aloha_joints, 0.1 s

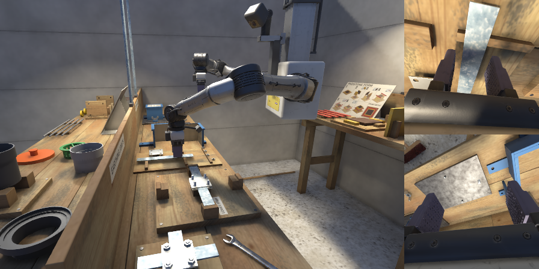R joints 104 29 -86 103 104 -97 75, 483 -84 263, 0 0 -100, 0 100 0, 94. L joints 102 44 -123 86 100 -66 50, 582 317 44, 1 0 -100, -22 98 0, 46. Torso joints 246. Base. Camera 462 1196 394, 1 -96 -29, -100 -1 0
[1.773, 0.769, -2.147, 1.509, 1.754, -1.145, 0.881, 0.49, 1.813, 0.504, -1.508, 1.797, 1.819, -1.696, 1.316, 1.00, 0.246, 0.000, 0.000, 0.000]

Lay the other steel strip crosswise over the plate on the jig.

[1.750, 0.768, -2.148, 1.508, 1.742, -1.129, 0.885, 0.49, 1.813, 0.504, -1.508, 1.797, 1.819, -1.696, 1.316, 1.00, 0.246, 0.000, 0.000, 0.000]
